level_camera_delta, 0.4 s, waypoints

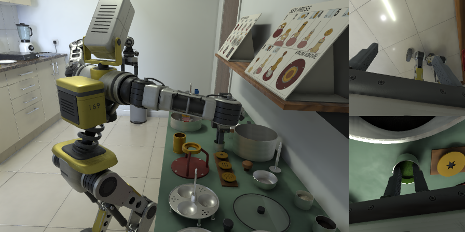R 230 496 978, 0 100 0, 10 0 -100, 24. L -274 299 1470, 0 100 0, 77 0 -63, 110. Base. Camera 534, 1 36 93, 100 -4 0

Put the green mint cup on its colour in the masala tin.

R500495500500500500505
